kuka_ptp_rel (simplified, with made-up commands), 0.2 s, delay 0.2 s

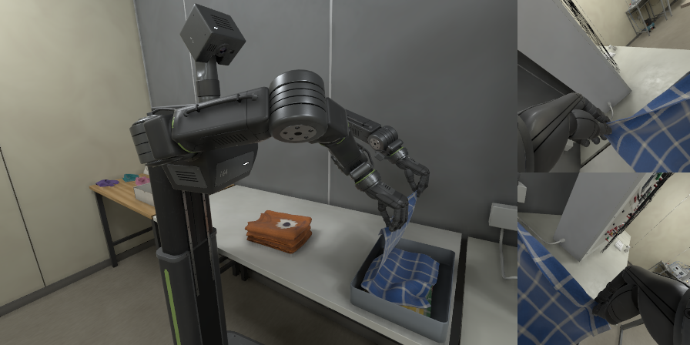R joints 102 -1 -119 91 58 -70 116, 536 82 241, 9 3 -100, 98 -17 8, 0, tips 13 28 105, 18 40 105, 4 41 107, -10 38 102, -23 40 91. L joints 105 61 -122 97 69 -33 39, 596 307 256, 8 -2 -100, -98 20 -9, 0, tips 14 -41 104, 20 -45 107, 3 -37 105, -11 -39 102, -23 -40 92. Torso joints 812. Base. Camera 519 -577 547, -47 85 -25, 88 47 -6

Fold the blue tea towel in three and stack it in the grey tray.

R: PTP_REL {A1 -0.24, A2 -0.02, A3 0.03, A4 -0.25, A5 -0.18, A6 0.03, A7 -0.11}
L: PTP_REL {A1 -0.21, A2 -0.12, A3 0.12, A4 -0.25, A5 0.06, A6 0.11, A7 -0.12}
